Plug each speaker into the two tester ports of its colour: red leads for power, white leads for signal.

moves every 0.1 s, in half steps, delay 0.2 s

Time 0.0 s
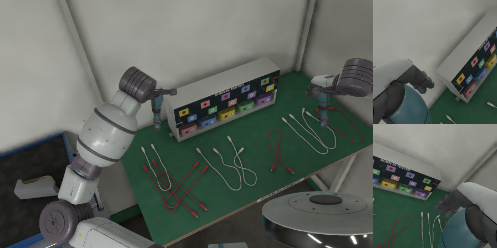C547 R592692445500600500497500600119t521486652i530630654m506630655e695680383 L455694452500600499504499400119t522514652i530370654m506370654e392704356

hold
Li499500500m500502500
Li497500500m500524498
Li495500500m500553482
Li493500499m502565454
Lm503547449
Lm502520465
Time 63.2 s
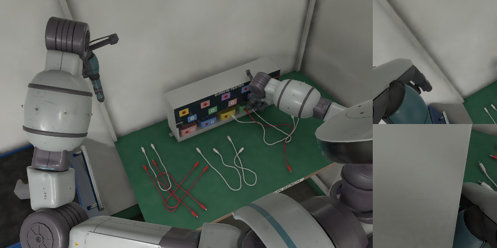C547 R558784539454588512586540531000t522544633i527569637m509556579e642721445 L415644435500600499544499410083t522514652i522374654m508445593e408664329

Rt500494500i499505500
Rt501491501i499509499m500499506
Rt500495500i499507499m500500507
Rt501499500m500500507
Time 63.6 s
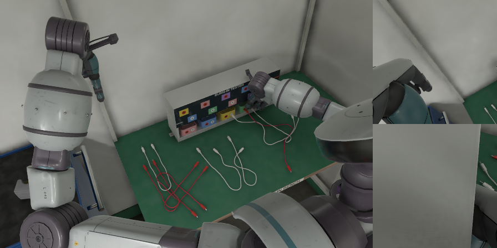C547 R557784540454588512586541531000t523542633i527570636m509556579e642721445 L414644436500600499544499410083t522514652i522374654m508445593e407664329

Rt500502500m499500507
R500500498t500502500m499499506
R503498496m500499505
R503498494m500500502
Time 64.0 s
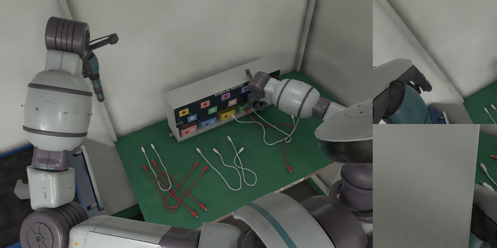C547 R557784540454588512586540531010t524537633i526578635m509555588e642721445 L414644435500600499544499410083t522514652i522374654m508445593e408664329

R503496496m500500501
R505494497
R509486495
R512478490
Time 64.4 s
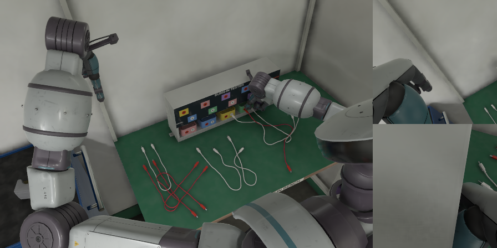C547 R558783539454588512586540531008t524538633i526578635m508554592e643721445 L414644435500600499544499410083t522514652i522374654m508445593e408664329

R523470483500500498500
R538466477501500496500
R558470476501500494500
R578476479501502492500e570482488
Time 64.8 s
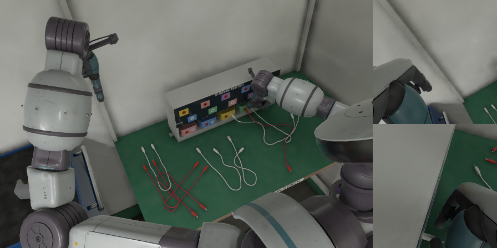C547 R560779537455588513586540531008t524538633i526578635m508554592e647720444 L414644436500600499544499410083t522514652i522374654m508445593e408664329

R595484485503502490500e579476485
R612492492504502486500e584474479
R622498495506504485500e582474475
R626502495506504485500e581472473
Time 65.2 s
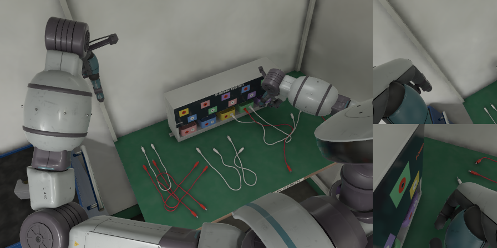C547 R576774533460590515589534531008t524538633i526578635m508554592e661717441 L414644435500600499544499410083t522514652i522374654m508445593e408664329

R626506495504502484500e579470471
R628508498504502484500e575468470
R624510497506504485500e571468470
R622512497506504485500e565466469
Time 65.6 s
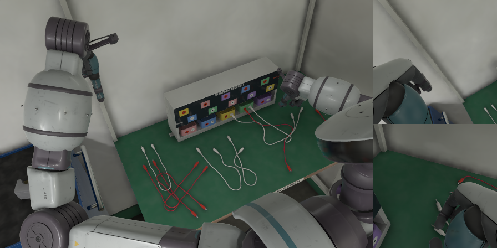C547 R602774532470593520592523530008t524538633i526578635m508554592e678711435 L414644435500600499544499410083t522514652i522374654m508445593e408664329

R614518496504504484500e557470472
R602528496504502486500e544478474
R583540496504502488500e531488478
R561540500503502490500
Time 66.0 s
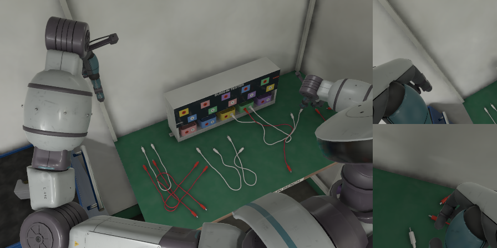C547 R628776531481595524595511529008t524538633i526578635m508554592e692704429 L414643435500600499544499410083t522514652i522374654m508445593e408664329

R542538500503502494500
R525532497
R512518500500500498500
R504506501500500498500
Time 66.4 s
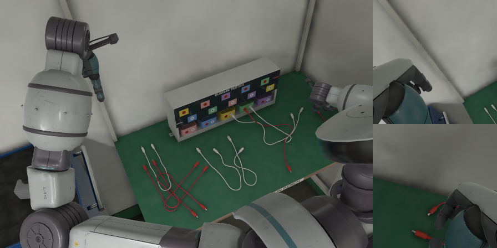C547 R643785531487596526596505528008t524538633i526578635m508554592e697703425 L414644435500600499544499410083t522514652i522374654m508445593e408664329

hold
hold
hold
R497506508
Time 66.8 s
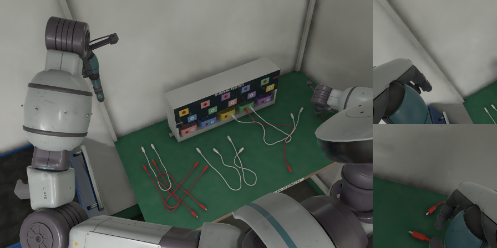C547 R645787531488596527596504528008t524538633i526578635m508554592e697703425 L414644435500600499544499410083t522514652i522374654m508445593e408664329

R496512518
R492522525
R492526529
R493528523502498498500
R498524514
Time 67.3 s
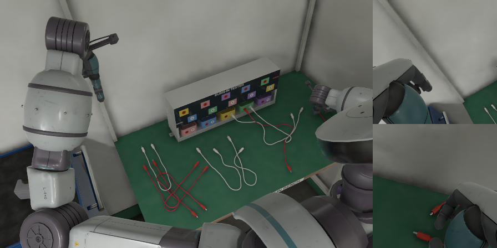C547 R644790534488596527596504528008t524538633i526578635m508554592e694706426 L414644435500600499544499410083t522514652i522374654m508445593e408664329

R499518504
R500510500
hold
hold
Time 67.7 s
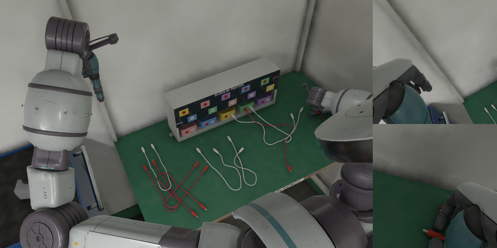C547 R643795537489596527596503529008t524538633i526578635m508554592e690709427 L414644436500600499544499410083t522514652i522374654m508445593e408664329

hold
Rt500503500i500497500
R500502500t500504500i500495500
Rt500504500
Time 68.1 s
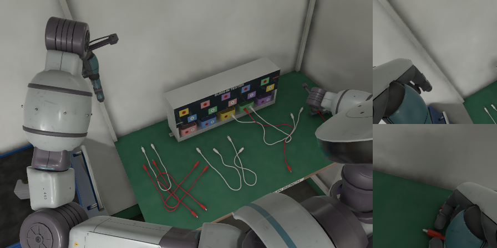C547 R643795537489596527596503529008t524538633i526578635m508554592e690709427 L414644435500600499544499410083t522514652i522374654m508445593e408664329

Rt500503500i500495500
Rt500503500i500496500
Ri500496500
Rt500503500i500498500
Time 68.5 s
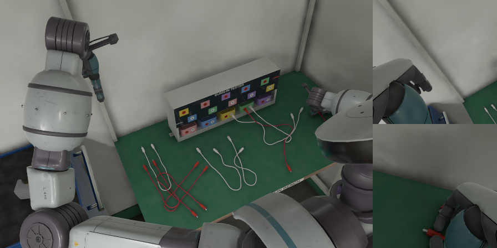C547 R643795537489596527596503529001t524542633i527573635m508554592e690709427 L414644435500600499544499410083t522514652i522374654m508445593e408664329

Rt501504498i501495498m500500499
Rt501510495i502490494m500500496
R500500500t502515492i503485491
Rt502513493i503487492m500500496
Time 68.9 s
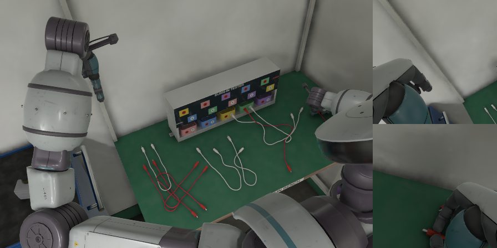C547 R643795537489596527596503529000t524544633i527571635m508554592e690709427 L414644435500600499544499410083t522514652i522374654m508445593e408664329

Rt502511495i502489494m500500496
Rt501507497i500492497m500500496
Rt501506497i499494497m500500496
Rm500500496
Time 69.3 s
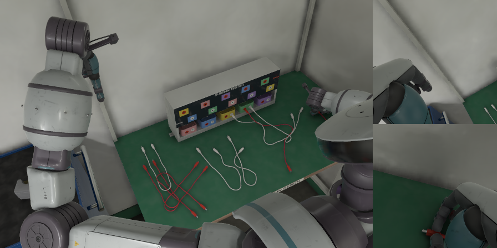C547 R643795537489596527596503529000t524545632i529569635m508554587e690709427 L414644435500600499544499410083t522514652i522374654m508445593e408664329

Rm500500496
R500498500
R500494500m500501497
R498488500
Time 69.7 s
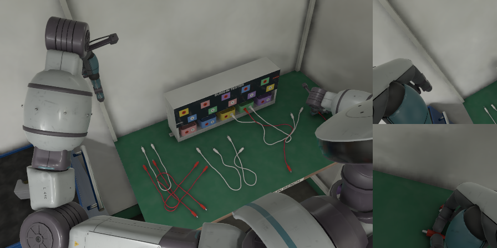C547 R643795537489596527596503529000t524545632i527569635m509554582e690709427 L414644435500600499544499410083t522514652i522374654m508445593e408664329

R494480499500500502500
R484468500499500504500e505484507
R470460500497498506500
R450456499497496508500
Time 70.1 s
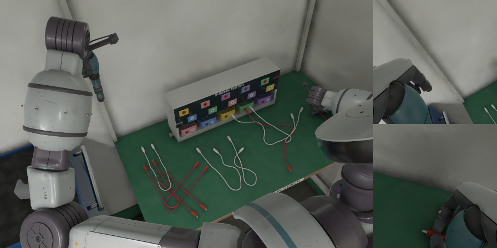C547 R642792537488595527596503529000t524545632i527569635m509555579e691708427 L414644435500600499544499410083t522514652i522374654m508445593e408664329

R432460496494496511500
R416466496494494515500
R403472499494494517500
R395482497493492519500e460516523
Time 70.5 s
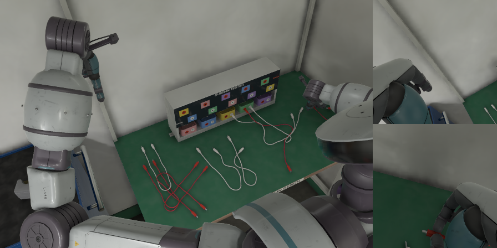C547 R632784537482595525595509530000t524545632i527569635m509555579e690707429 L414644435500600499544499410083t522514652i522374654m508445593e408664329

R391488497493492519500e458516522
R393494497493492519500t501507497i501493496e455520522
R395498497491492519500e449524519
R403504499492494517500i501494497e449524515
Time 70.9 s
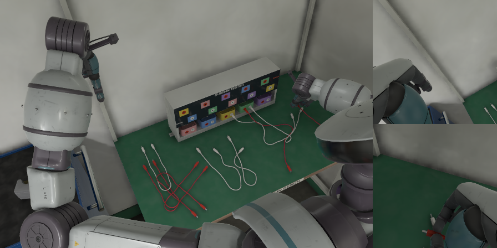C547 R610779536469593520591523535000t524545632i527569635m509555579e682710433 L414644435500600499544499410083t522514652i522374654m508445593e408664329

R413512498494494515500e452522513
R432520498496496512500t502507497i502493496
R448520499497496510500
R468516500i501494497
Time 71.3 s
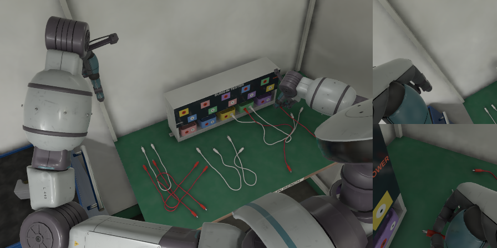C547 R591779535458590513586535537000t524545633i527569635m509555579e671715437 L414643435500600499544499410083t522514652i522374654m508445593e408664329

R482514499
R492508499500500502500
hold
hold
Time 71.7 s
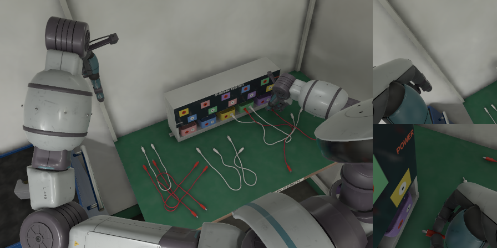C547 R581784535453588510583540538000t524545633i528569635m509555579e666718438 L414644435500600499544499410083t522514652i522374654m508445593e408664329

hold
R495502509502502500500
R489502521502506500500
R481502532502510500500
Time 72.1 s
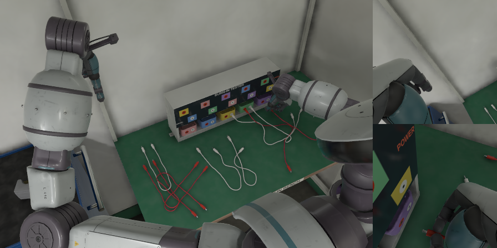C547 R581784535452587511583541538000t524545633i527569635m509555579e666718438 L414644435500600499544499410083t522514652i522374654m508445593e408664329

R479500537502510500500
R483500532
R489500523t501506497
R494500515502502500500
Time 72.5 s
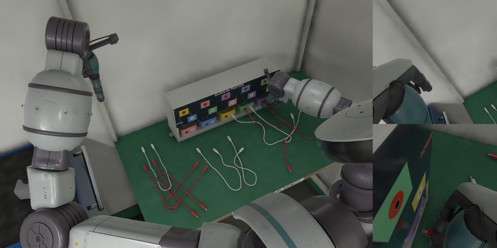C547 R577784542453587514585541533000t524545633i527569635m509555579e659719440 L414644435500600499544499410083t522514652i522374654m508445593e408664329

R495498509
R499500506
R499500506t501507497i501493496
R499500506t502509496i502491495
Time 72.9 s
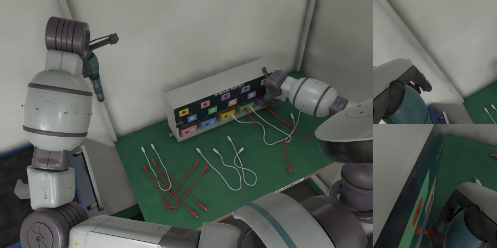C547 R576784544453587515585541533000t524545632i527569635m509555579e655719442 L414644435500600499544499410083t522514652i522374654m508445593e408664329

Rt502511495i502489494
Rt503512494i502488493
Rt503514493i503486492
Rt503515493i503485491
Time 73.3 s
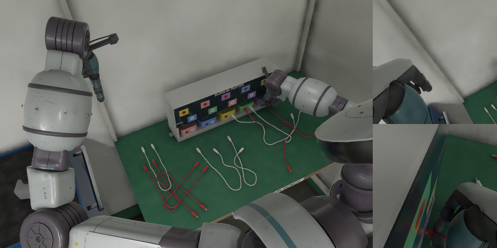C547 R576784545453587515585541533000t523545632i527569635m509555579e655719442 L414644435500600499544499410083t522514652i522374654m508445593e408664329

hold
R497500504t503515492
Ri501484490
R497498506
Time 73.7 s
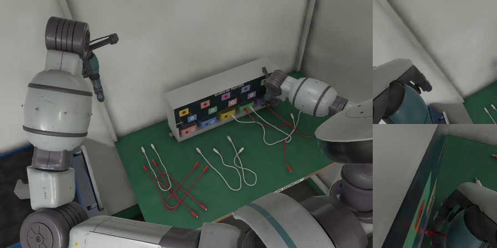C547 R576784545453587515585541533000t524546633i530569636m509555579e655719442 L414644435500600499544499410083t522514652i522374654m508445593e408664329

R497500508
R497500510
R494500511
R494500513
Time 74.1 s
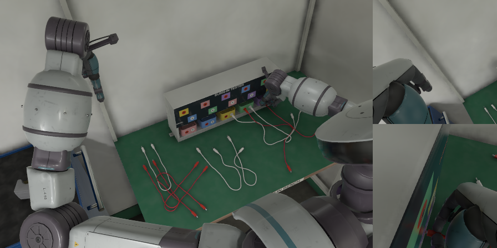C547 R575784545453587515585541533000t523546632i528569635m509555579e654719442 L414644435500600499544499410083t522514652i522374654m508445593e408664329

R494500515
R494502515
hold
R497500510
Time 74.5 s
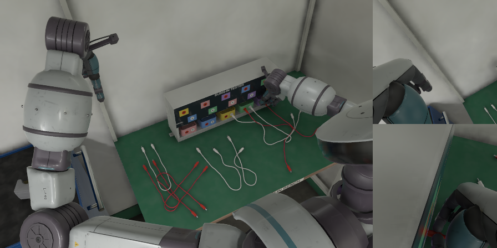C547 R575784547453587515585541533000t523546632i528569635m509555579e653719443 L415643435500600499544499410083t522514652i522374654m508445593e408664329

Re495492507
hold
hold
R500502502
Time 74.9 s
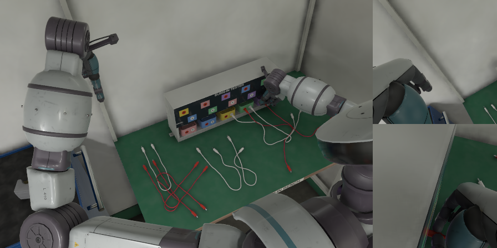C547 R575784547453587516585540533000t522546632i528569635m509555579e653719443 L415643435500600499544499410083t522514652i522374654m508445593e408664329

hold
hold
hold
R500500500500500500500
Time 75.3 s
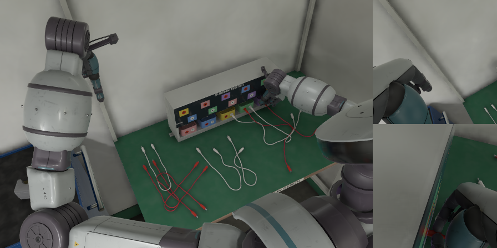C547 R575784546453587516585540533000t523546632i528569635m509555579e653719443 L414644435500600499544499410083t522514652i522374654m508445593e408664329

hold
hold
R500500502
Rt502514492i502486491
